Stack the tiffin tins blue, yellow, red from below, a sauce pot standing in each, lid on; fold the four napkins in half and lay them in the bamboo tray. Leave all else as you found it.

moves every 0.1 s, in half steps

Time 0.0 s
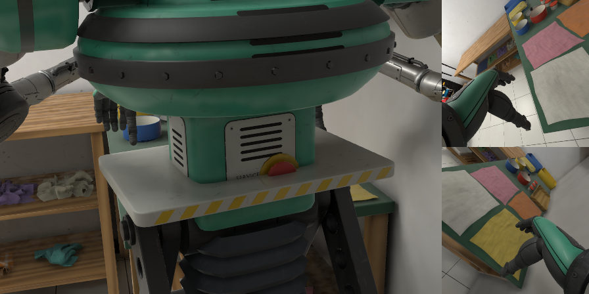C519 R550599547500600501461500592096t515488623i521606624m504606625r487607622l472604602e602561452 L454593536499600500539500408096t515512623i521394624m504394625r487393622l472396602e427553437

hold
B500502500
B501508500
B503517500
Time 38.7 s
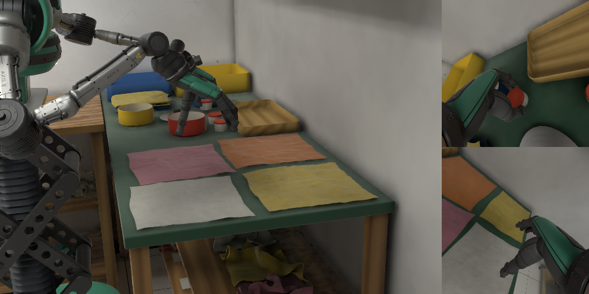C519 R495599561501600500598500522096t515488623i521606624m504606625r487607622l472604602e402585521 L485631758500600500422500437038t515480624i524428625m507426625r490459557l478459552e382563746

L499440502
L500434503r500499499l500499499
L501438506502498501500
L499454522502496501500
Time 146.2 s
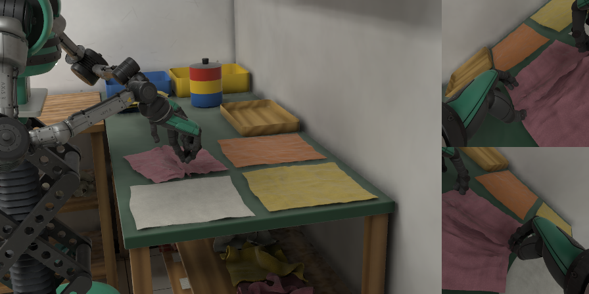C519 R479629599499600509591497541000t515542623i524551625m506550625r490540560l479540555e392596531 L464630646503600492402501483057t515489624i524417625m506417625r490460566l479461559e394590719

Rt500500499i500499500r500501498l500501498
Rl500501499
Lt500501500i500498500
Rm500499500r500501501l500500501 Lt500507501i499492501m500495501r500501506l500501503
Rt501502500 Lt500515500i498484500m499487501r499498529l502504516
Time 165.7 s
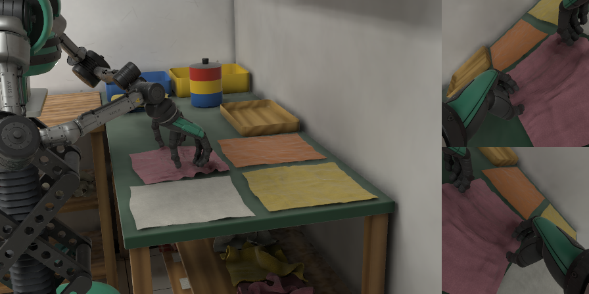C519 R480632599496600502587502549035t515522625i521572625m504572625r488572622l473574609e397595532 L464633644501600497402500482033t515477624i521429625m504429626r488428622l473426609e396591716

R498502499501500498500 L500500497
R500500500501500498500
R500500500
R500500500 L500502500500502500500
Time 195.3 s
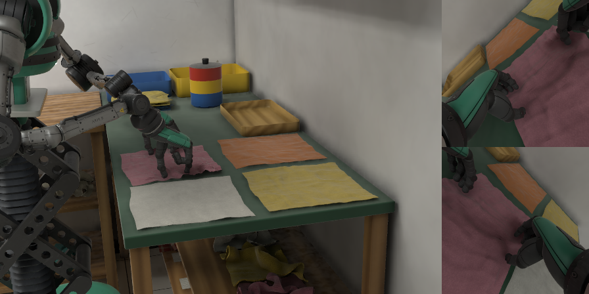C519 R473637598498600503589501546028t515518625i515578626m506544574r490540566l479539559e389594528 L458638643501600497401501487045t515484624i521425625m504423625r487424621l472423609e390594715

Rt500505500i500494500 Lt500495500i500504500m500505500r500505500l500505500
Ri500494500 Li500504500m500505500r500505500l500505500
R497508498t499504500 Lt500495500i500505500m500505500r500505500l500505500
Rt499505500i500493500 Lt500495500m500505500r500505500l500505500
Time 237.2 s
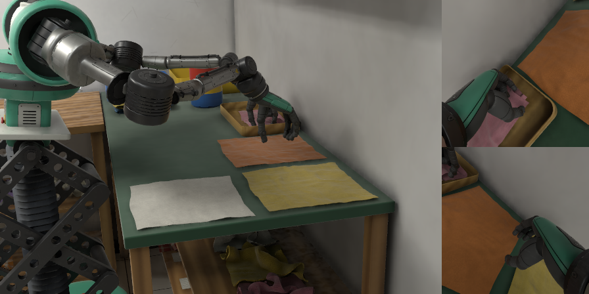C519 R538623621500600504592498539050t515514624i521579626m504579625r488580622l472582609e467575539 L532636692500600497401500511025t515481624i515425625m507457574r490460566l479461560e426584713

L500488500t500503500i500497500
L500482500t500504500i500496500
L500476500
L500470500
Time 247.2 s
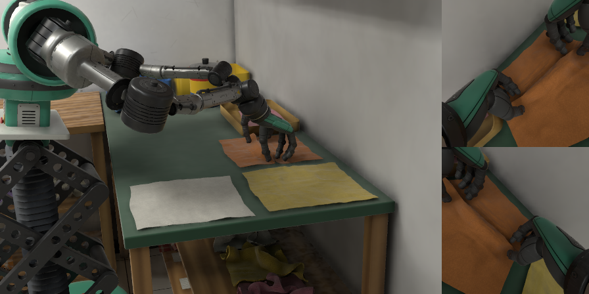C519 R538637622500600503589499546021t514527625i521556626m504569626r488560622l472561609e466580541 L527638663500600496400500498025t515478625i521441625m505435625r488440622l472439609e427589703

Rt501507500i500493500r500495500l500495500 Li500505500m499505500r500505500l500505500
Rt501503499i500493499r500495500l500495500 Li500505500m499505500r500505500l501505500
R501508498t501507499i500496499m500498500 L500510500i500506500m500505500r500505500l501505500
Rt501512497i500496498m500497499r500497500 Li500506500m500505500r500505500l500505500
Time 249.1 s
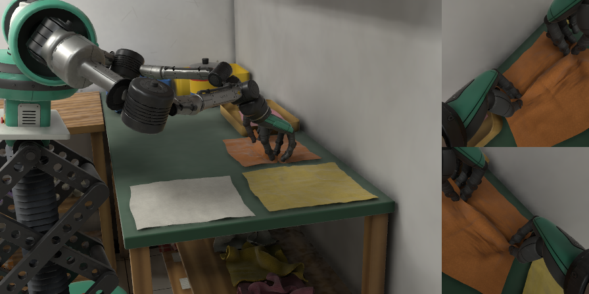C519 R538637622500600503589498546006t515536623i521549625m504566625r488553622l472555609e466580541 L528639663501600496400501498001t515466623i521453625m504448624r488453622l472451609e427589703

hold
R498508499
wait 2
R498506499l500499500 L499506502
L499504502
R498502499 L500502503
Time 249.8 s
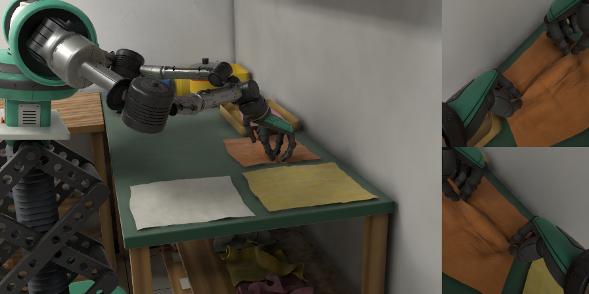C519 R538637622500600503589499546006t515536623i521549625m504566625r488553622l472554609e466580541 L527639663500600496400500498000t516466623i521452625m504448624r488453622l472451609e427589703

Rm500498500
R498500499 L499498502
R500498500 L499496502
R500494500t501508498 L499494502
R500492500r500499500 L500492500
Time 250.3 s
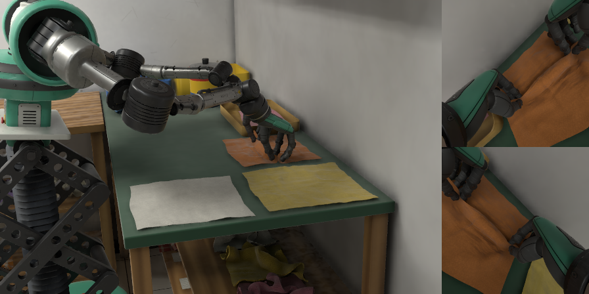C519 R538637622499600503589499545005t515537623i522549625m504564625r488553622l472554609e466580541 L527638663500600496400500498000t515466623i521452625m504449624r488453622l472451609e427589704

R501490498i499494498 L500492500
R501490498m500499500l500499500 L500490500
R500488500r500499500 L500490500
R500488500t501508498i499493497 L500488500
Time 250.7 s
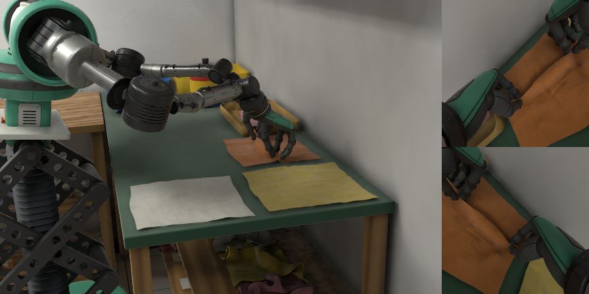C519 R538635622499600503589499546004t515537623i521549625m504563625r488552622l472554609e467579540 L527636663500600496400500498000t515466623i521452625m504449624r488453622l472451609e427588704

R500486500m500499500r500499500 L500486500
R498484499l500499500 L500482500
R498482499 L500482500
R500482500 L498482499
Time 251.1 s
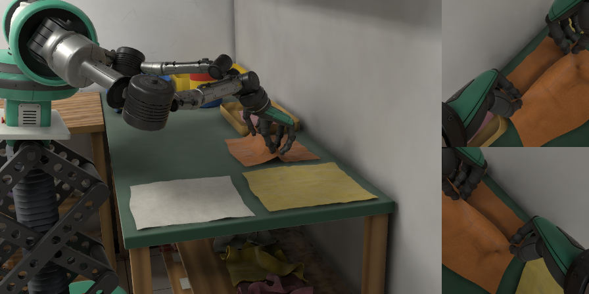C519 R538632622499600503589499545003t515539623i522550626m504562625r488551622l472553609e467578540 L528633663500600496400500498000t515466623i521452625m504449624r488453622l472451609e428587704

R500480500 L499482502
R500480500 L499480502
R500482500 L500482500
R500486500 L500484500
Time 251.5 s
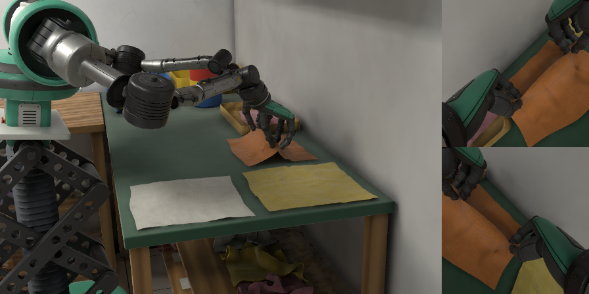C519 R538628622499600503589499545003t515539623i522550626m504562625r488551622l472552609e467577539 L527629663500600496400500498000t515466623i521452625m504449624r488453622l472451609e428586705

R500490500
hold
hold
hold
R499490502 L498488499
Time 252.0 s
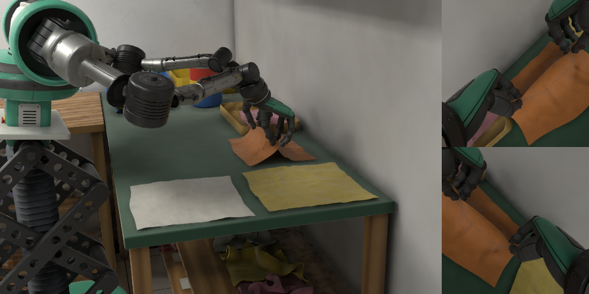C519 R538626622499600503589499545003t515539623i522550626m504562625r488551622l472552609e467577539 L528628663500600496400500498000t515466623i521452625m504449624r488453622l472451609e428586705

R497478500 L497476500
R497460500 L497460500
R496450499 L497452500502500501500
R494446501 L494446501
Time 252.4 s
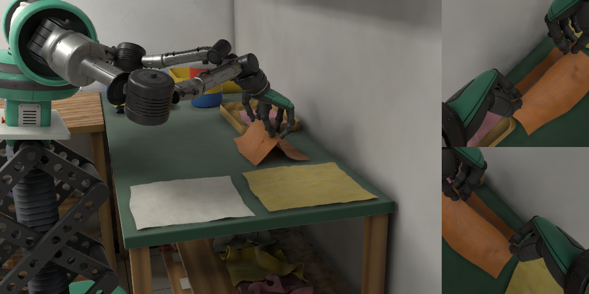C519 R538619622499600503589499545003t515539623i522550626m504562625r488551622l472552609e468575539 L527621663500600496400500498000t515466623i521453625m504449624r488453622l472451609e429583706

R492448501500498500500 L490446503
R488450506 L487448508501502498500
R484450508501500498500 L485450511501502496500e496484527
R478454514501500496500 L478454514501500496500
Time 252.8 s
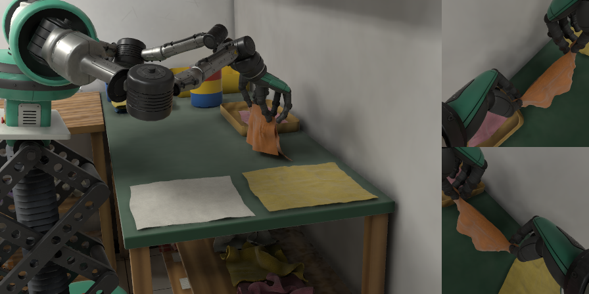C519 R535609623500600504589499546003t515539623i522550626m504562625r488551622l472552609e468572538 L525610664502600497400501498000t515466623i521453625m504449624r488453622l472451609e429580709

R476456517501500496500 L476458517501500496500
R473462520501500496500 L472462522501500496500
R471470526501500496500 L473468528
R471476534501500496500e509494511 L471476534502500497500
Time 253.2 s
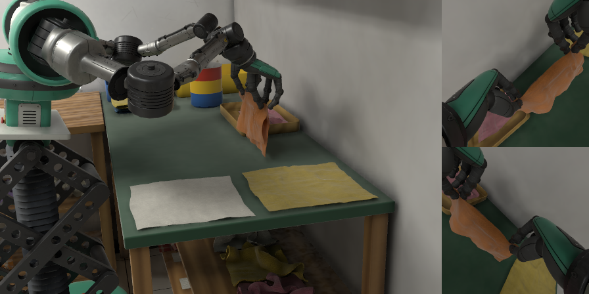C519 R530601627503600504589495546003t515539623i522550626m504562625r488551622l472552609e469571539 L520602669505600498400505498000t515466623i521452625m504449624r488453622l472451609e426580716

R472482536501500496500 L472484536502500497500
R472490539502500497500 L473490542501500496500
R472496544502500497500 L473496545501500496500
R472498546501500496500 L474498548
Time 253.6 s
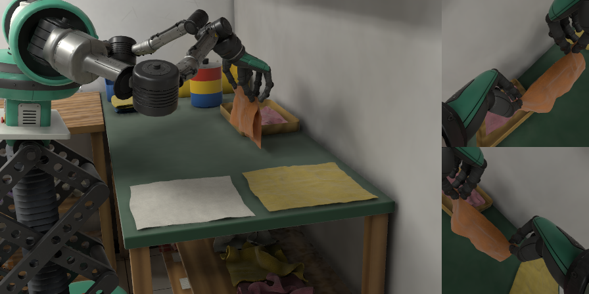C519 R524599636506600506589492546003t515539623i522550626m504562625r488551622l472552609e471571543 L514600677508600499400508498000t515466623i521452625m504449624r488453622l472451609e419581724

R474498548 L473498549501500498500
R474498548501500496500 L473498549501500496500
R472498546 L472498546501500496500
R472498546501500496500 L472498546501500496500
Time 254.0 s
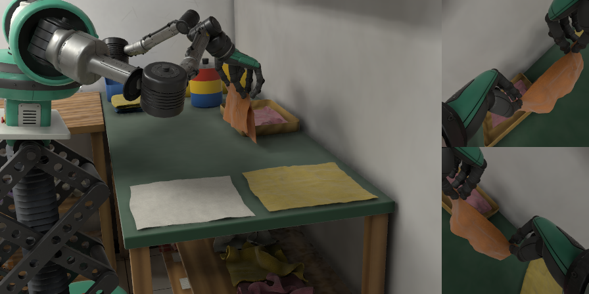C519 R519598646509599506588489545003t515539623i522550626m504562625r488551622l472552609e474574550 L509600687511599499401511498000t515466623i521452625m504449624r488453622l472451609e412583731

R472500546501500496500 L474498548502500497500
R472500546501500496500 L473500549502500497500e459496534
R472498546502500497500e512504538 L474498548e457494533
R474500548501498496500e511502540 L474500548500500497500e456496530
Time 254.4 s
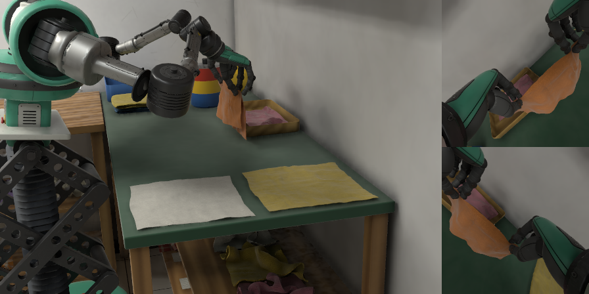C519 R513598656512599507588486545003t515539623i522550626m504562625r488551622l472552609e477576558 L503600697514599500401514498000t515466623i521452625m504449624r488453622l472451609e403582738

R475502549501498496500e510504541 L475502549501500496500
R478504548501500496500 L477504550
R480502549 L480504549502500497500
R480506549502500497500 L481506551501500496500
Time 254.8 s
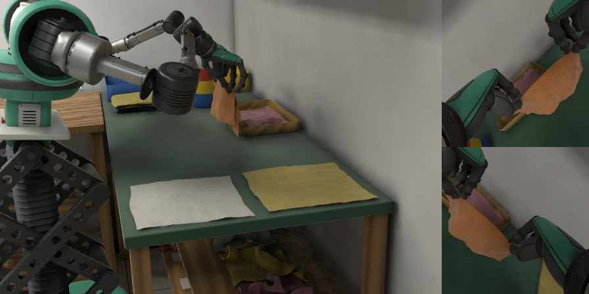C519 R509599666515599507588484545003t515539623i522550626m504562625r488551622l472552609e478577568 L498600707516599501401516498000t515466623i521452625m504449624r488453622l472451609e394582743

R480508549502500497500 L481506551501500496500
R480508549501500496500 L481506551
R481506551501500496500 L481506551502500497500
R481508551501500496500 L481508551501500496500
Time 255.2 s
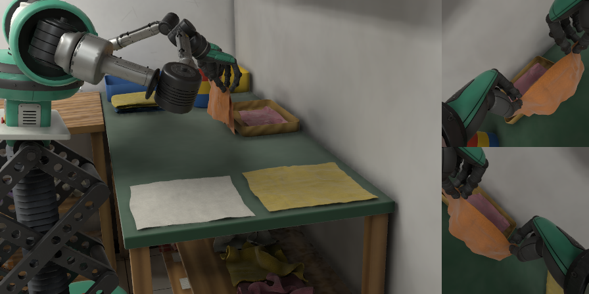C519 R505601676517598508587481545003t515539623i522550626m504562625r488551622l472552609e479579578 L495602717519598502402519498000t515466623i521452625m504449624r488453622l472451609e385580746

R481508548 L481508551
R484506543502500497500e499498539 L485506546500500497500
R486504537 L488506538
R490504527 L489504529501500498500
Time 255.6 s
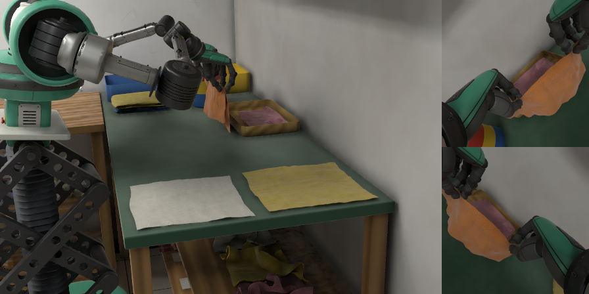C519 R502602686519598509587479545003t515539623i522550626m504562625r488551622l472552609e478579586 L492603727521598501402521499000t515466623i521452625m504449624r488453622l472451609e378579748

R492502519500500497500 L492502521501500498500
R496502509
L498500503
hold
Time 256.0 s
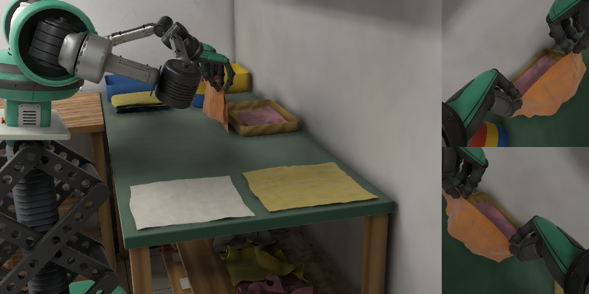C519 R501603688521597508586478545003t515539623i522550626m504562625r488551622l472552609e478579589 L491604730522598502402522499000t515466623i521452625m504449624r488453622l472451609e376578749

hold
hold
R504502501 L504502501501500498500
R513504502 L512506504
R521510505501500498500 L519510504501500498500
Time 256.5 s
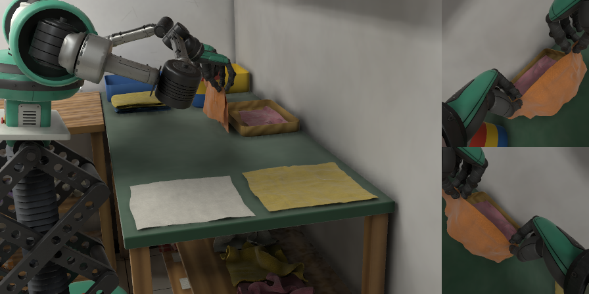C519 R502603689521597509586478545003t515539623i522550626m504562625r488551622l472552609e478580589 L492604730522597502403522499000t515466623i521452625m504449624r488453622l472451609e376579749

R525512506502500497500 L525512506501500496500
R528514505 L528514505e516506494
R528512505501500496500 L527516507501500496500
R527512507501500496500 L530512506
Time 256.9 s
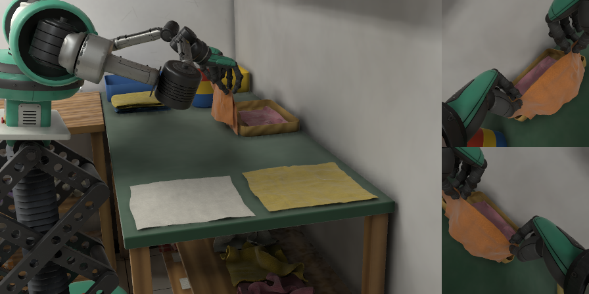C519 R508606690523597509586476545003t515539623i522550626m504562625r488551622l472552609e478580589 L497607731525597503403525499000t515466623i521452625m504449624r488453622l472451609e380580747

R527512507502500497500 L527514507502500497500
R530512506502500497500 L530510506502500494500
R530510506502500494500 L530510506502500494500
R529510508502500494500 L529508508502500494500
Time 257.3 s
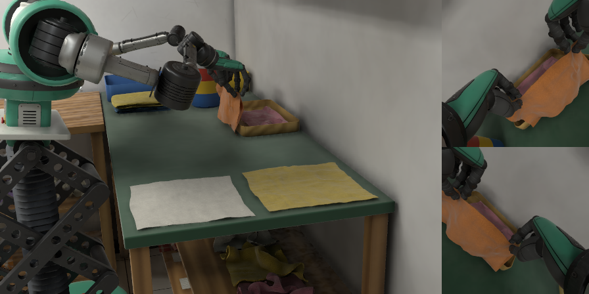C519 R514608692525596510585473545003t515539623i522550626m504562625r488551622l472552609e477581590 L504610732528596504404528499000t515466623i521452625m504449624r488453622l472451609e385582745

R529510508502500494500 L529508508502500494500
R529512508 L527512507
R528512505501500496500e502496504 L528514505501500496500
R528514505502500494500e500496503 L527516507501500496500
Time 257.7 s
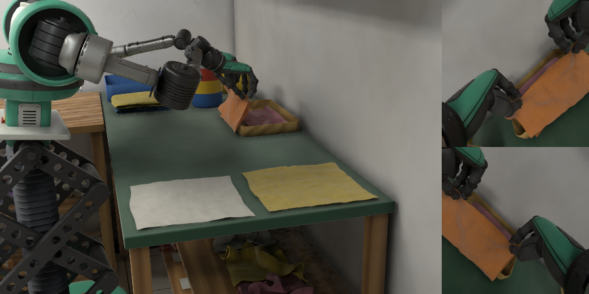C519 R520611693528595511584470544003t515539623i522550626m504562625r488551622l472552609e477581591 L510612734531595504405531500000t515466623i521453625m504449624r488453622l472451609e389584743

R525516506 L527516507502500494500
R524518507502500497500 L525514506
R525518506501500496500 L525518506501500496500
R525518506502500494500 L527516507502500494500
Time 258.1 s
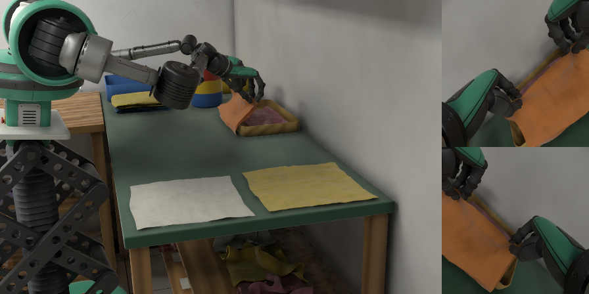C519 R525614695531594512583467544003t515539623i522550626m504562625r488551622l472552609e476581593 L515616735534594505406534500000t515466623i521453625m504449624r488453622l472451609e393586741

R525518506 L525518506
R525518506502500497500 L525518506501500496500
R525516506501500496500 L525518506501500496500
R524518507501500496500 L524518507
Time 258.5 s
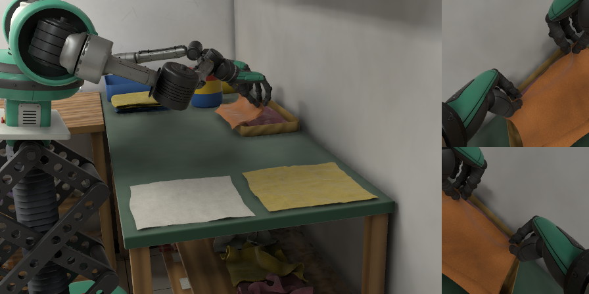C519 R531618696534593512582464544003t515539623i522550626m504562625r488551622l472552609e476582595 L521620737536593505407536500000t515466623i521453625m504449624r488453622l472451609e397587738

R525518506 L524518507502500497500
R525520506502500497500 L525518506
R524520505 L525518506501500496500
R524520505501500496500 L524518505
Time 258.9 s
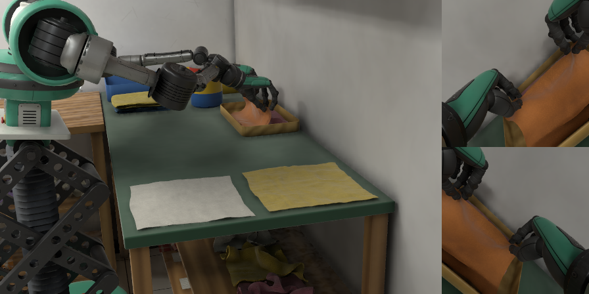C519 R536623697536592513582462544003t515539623i522550626m504562625r488551622l472552609e474583598 L526623738538592506408538501000t515466623i521453625m504449624r488453622l472451609e401588735

R524520505 L523522506
R523520506 L523522506502500497500
R523520506502500497500 L524520505
R525518506 L524520505501500496500
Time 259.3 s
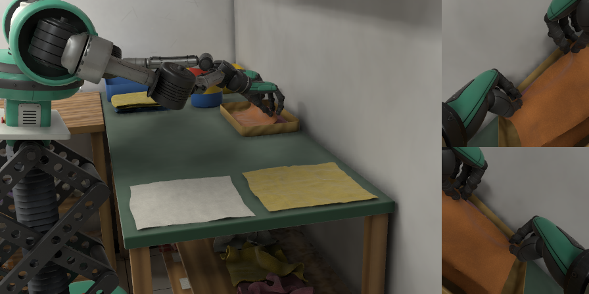C519 R541627699538592513581460544003t515539623i522550626m504562625r488551622l472552609e473583601 L531628739540592507408540501000t515466623i521453625m504449624r488453622l472451609e406588732

R524518505 L525516506
R523514506501500498500 L523516506
R518512506 L520510507501498498500
R515508503500500497500 L515510503
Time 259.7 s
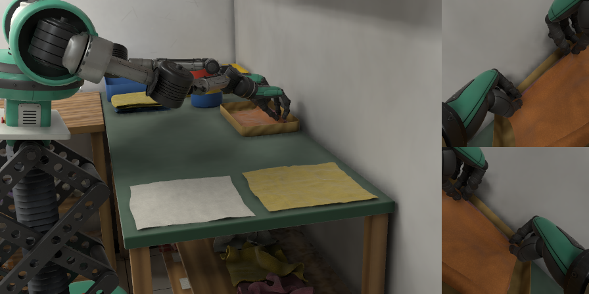C519 R546630700538591514580459544003t515539623i522550626m504562625r488551622l472552609e471583606 L536631741541591507409541501000t515466623i521453625m504449624r488453622l472451609e412587728

R510504503 L509506501
R506502502 L504502501
hold
hold
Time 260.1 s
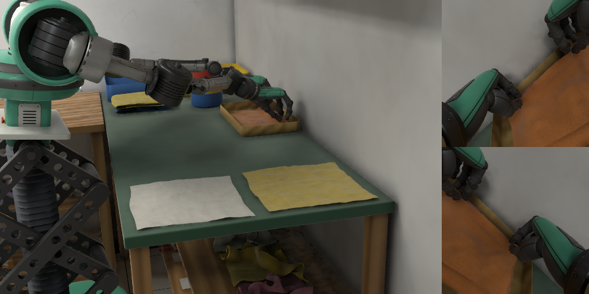C519 R548631700539591514580459544003t515539623i522550626m504562625r488551622l472552609e471583608 L537632741542591507409542500000t515466623i521453625m504449624r488453622l472451609e414587726

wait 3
R498500499 L498498499
R497500498 L496500499
R495500497501498498500 L492500497500498500500
R494500498 L490500497500496500500
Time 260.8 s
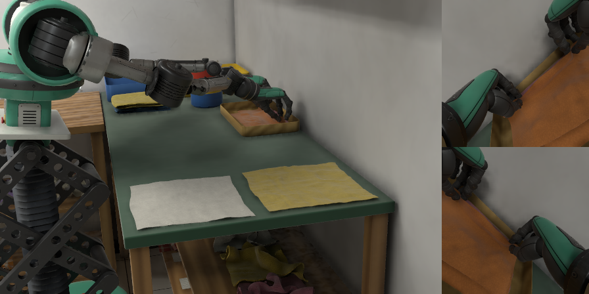C519 R547631700540591514580458544003t515539623i522550626m504562625r488551622l472552609e471583607 L537632741541591507409542500000t515466623i521453625m504449624r488453622l472451609e413587727

R494500498500496500500e507496490 L490500497500496500500
R494498498 L488500499500496500500
R494498498500496500500 L488500496
R494500498 L488500496500496500500
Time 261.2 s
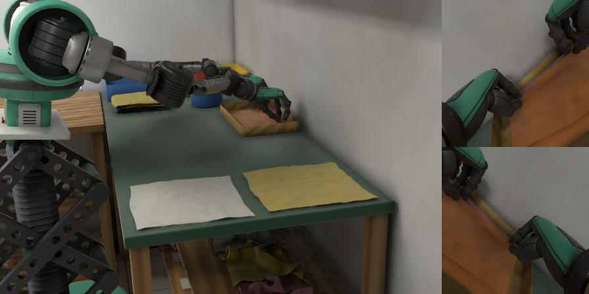C519 R546631700539591515578458546003t515539623i522550626m504562625r488551622l472552609e472583605 L535632740541591508409542498000t515466623i521453625m504449624r488453622l472451609e410589728

R495502497500498500500 L490502497
R494500498500498500500 L491500499500498500500
R497500498500498500500 L494500498500498500500
R498500499500498500500 L496500499
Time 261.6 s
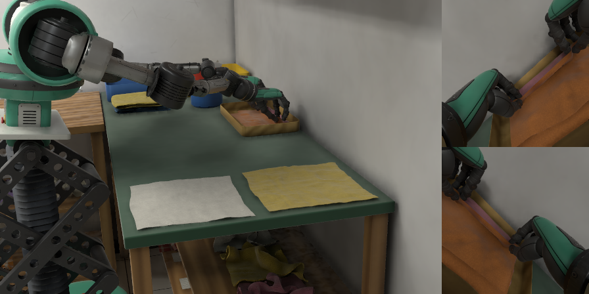C519 R545631699539591516578458547003t515539623i522550626m504562625r488551622l472552609e472583603 L533633740541591509409542496000t515466623i521453625m504449624r488453622l472451609e407591728

hold
hold
hold
R498494499 L498494499
R497488500499502502500 L498488499499502502500
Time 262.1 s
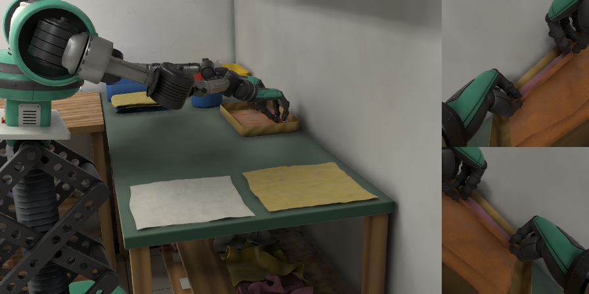C519 R545631699539591516578458547003t515539623i522550626m504562625r488551622l472552609e472583603 L533633740541591509409542496000t515466623i521453625m504449624r488453622l472451609e407591729

R496480499 L498480499498502503500
R496476499499502504500 L500476500498502503500e504482512
R496474499499502504500 L498474499499502504500
R496472499499502504500 L498474499499502504500
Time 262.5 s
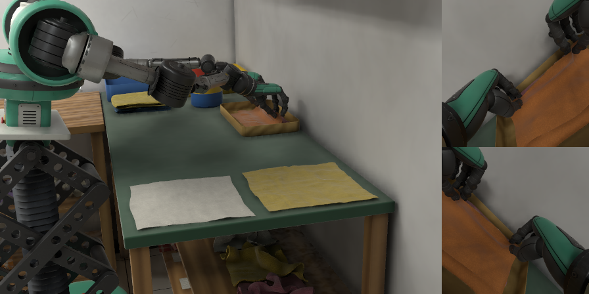C519 R544627699537592515579461546003t515539623i522550626m504562625r488551622l472552609e473582602 L532628740539592508408539496000t515466623i521453625m504449624r488453622l472451609e407588731

R494472498499502504500 L498474499499504504500
R494474498499502504500 L497474500498502503500
R494474498498502503500 L497472500498502503500
R494474498497502505500 L497474500499502504500
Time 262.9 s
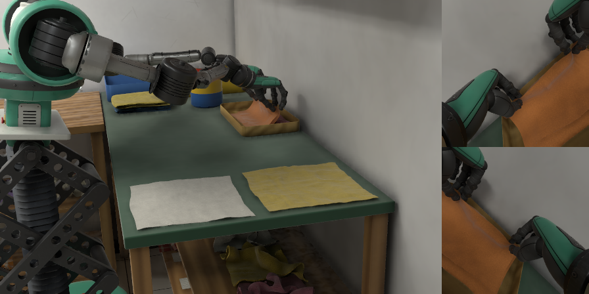C519 R543622699535593514581463546003t515539623i522550626m504562625r488551622l472552609e475580601 L532623739537593506407537497000t515466623i521453625m504449624r488453622l472451609e408586732

R494474498498502506500 L497474500499502504500
R494474498499502504500 L497474498499502504500
R494474498499502504500 L496474499498502506500
R494474498499502504500 L496474499498502506500
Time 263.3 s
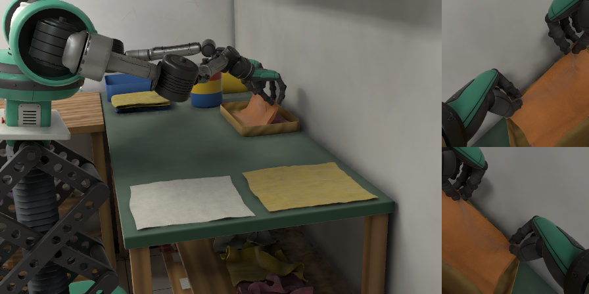C519 R541617699532594512583466545003t515539623i522550626m504562625r488551622l472552609e475578601 L531618739533594505406533499000t515466623i521453625m504449624r488453622l472451609e408583733

R496476499499502504500 L496476499
R496480499498500503500e506484499 L497480498499502502500
R496484499498500503500 L497486498499502504500
R497490498 L497490500
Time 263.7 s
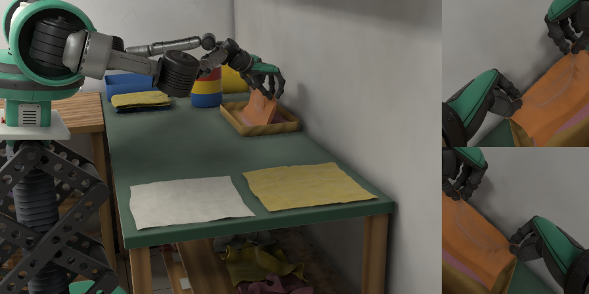C519 R540613698529595511584469545003t515539623i522550626m504562625r488551622l472552609e476575601 L530614739531595504405531499000t515466623i521453625m504449624r488453622l472451609e409581734

hold
R500498500
L500498500
R500498500
hold
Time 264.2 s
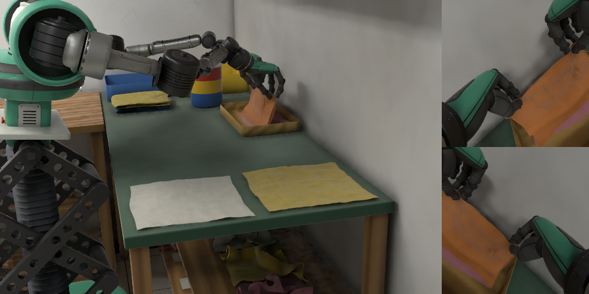C519 R540612698529595511584470544003t515539623i522550626m504562625r488551622l472552609e477575601 L530614739530595504405530500000t515466623i521453625m504449624r488453622l472451609e409581734

hold
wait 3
R497496498 L497496498
R492494497 L492494497
R488490496500500503500 L485492497499498502500
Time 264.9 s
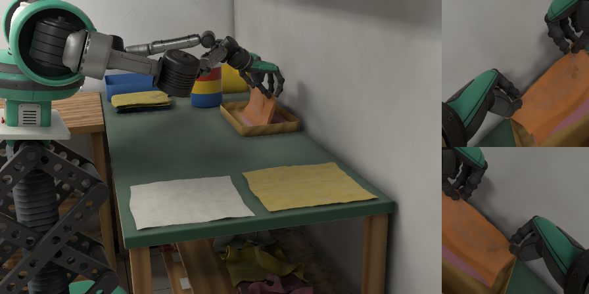C519 R539611698529595511584470544003t515539623i522550626m504562625r488551622l472552609e477575601 L529613739530595504405530499000t515466623i521453625m504449624r488453622l472451609e408581735

R483490496 L482490497
R482490494500500503500 L482490494500500503500
R481494496498498503500 L482492494499500504500
R483496496498498503500 L481496496499498504500
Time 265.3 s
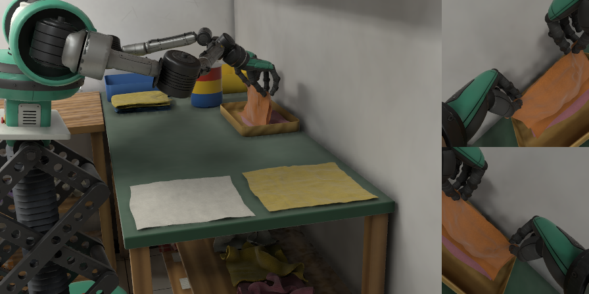C519 R536610697526596510585472545003t515539623i522550626m504562625r488551622l472552609e477575599 L525611738528596504404528498000t515466623i521453625m504449624r488453622l472451609e405581737

R483496496498498503500 L481496496
R483496496 L482496494499498502500
R486496495500500503500 L483496496498498503500
R490498497500500503500 L488498496
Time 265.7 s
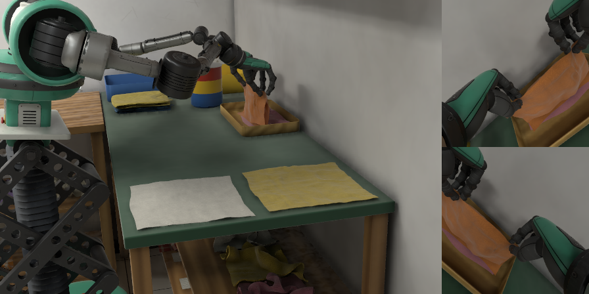C519 R533609696525596510585473545003t515539623i522550626m504562625r488551622l472552609e478576597 L522611737526597503404526497000t515466623i521453625m504449624r488453622l472451609e403581738

R494500498 L492498497
R496500499
hold
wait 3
R498498499 L497498500
